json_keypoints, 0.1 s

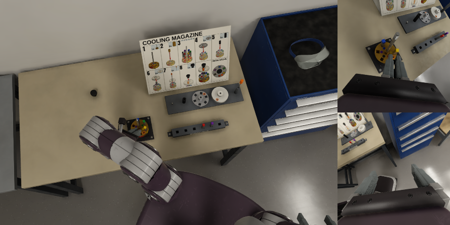R 178 -362 250, 61 30 -73, 33 -94 -10, 94. L 244 403 108, 63 -16 -76, -5 -99 16, 9. Base. Camera -31 126 1396, 31 13 -94, 40 -92 0
{"right": {"points": [104.5, -398.0, 337.5, 159.1, -308.9, 255.4, 197.3, -415.8, 244.1]}, "left": {"points": [169.3, 421.4, 199.7, 243.7, 388.4, 110.3, 245.2, 416.9, 105.7]}, "base": [0.0, 0.0, 0.000]}

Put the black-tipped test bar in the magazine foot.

{"right": {"points": [105.6, -398.1, 337.1, 160.3, -309.0, 255.1, 198.3, -415.9, 243.6]}, "left": {"points": [186.9, 449.3, 199.2, 251.4, 411.0, 105.0, 257.7, 429.9, 103.7]}}
